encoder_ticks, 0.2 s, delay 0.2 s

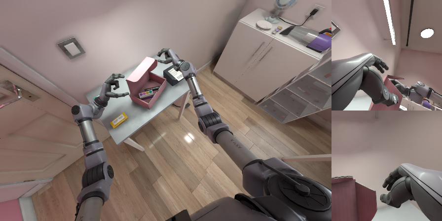R joints 41 11 66 66 -30 -10, 794 -238 168, 60 68 -43, 75 -30 58, 18, tips 15 31 124, 22 63 125, 5 63 125, -11 40 66, -27 38 59. L joints 39 3 64 110 -67 -34, 644 25 197, -11 -99 -7, -72 13 -69, 72, tips 15 -3 124, 24 -90 126, 5 -90 125, -11 -40 66, -27 -38 59. Torso joints 456. Base. Camera 216 -25 668, 39 -17 -90, -41 -91 0
2519,2168,2801,2803,1702,1932,18,15,31,124,22,63,125,5,63,125,-11,40,66,-27,38,59,2489,2083,2773,3297,1288,1660,72,15,-3,124,24,-90,126,5,-90,125,-11,-40,66,-27,-38,59,456,0,0,2048

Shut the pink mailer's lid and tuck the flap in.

2544,2137,2749,2798,1734,1901,18,15,30,124,22,63,126,5,63,125,-11,40,65,-27,38,59,2504,2078,2742,3300,1274,1639,72,15,-3,124,24,-90,126,5,-90,125,-11,-41,66,-27,-38,59,456,0,0,2048
